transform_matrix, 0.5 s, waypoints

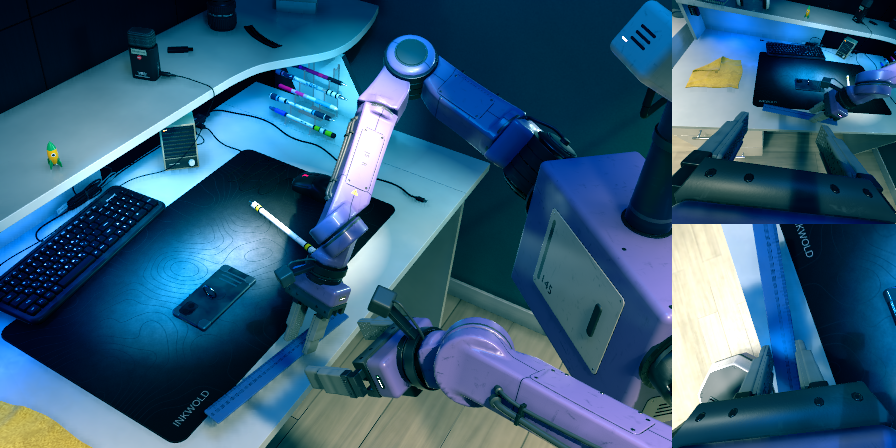R 486 -181 57, 33 24 -91, 59 -81 0, 33. L 481 56 291, 49 -66 -57, -80 -60 1, 94. Camera 661 641 997, -21 -75 -63, -97 23 4
right matrix: 0.737 0.588 0.334 0.486 0.537 -0.809 0.240 -0.181 0.412 0.003 -0.911 0.057; gripper: 0.033
left matrix: 0.350 -0.800 0.488 0.481 -0.451 -0.601 -0.660 0.056 0.821 0.011 -0.571 0.291; gripper: 0.094

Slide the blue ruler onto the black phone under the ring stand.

right matrix: 0.890 0.221 0.398 0.501 0.202 -0.975 0.089 -0.234 0.408 0.001 -0.913 0.085; gripper: 0.000
left matrix: 0.350 -0.799 0.488 0.481 -0.451 -0.601 -0.660 0.056 0.821 0.011 -0.571 0.290
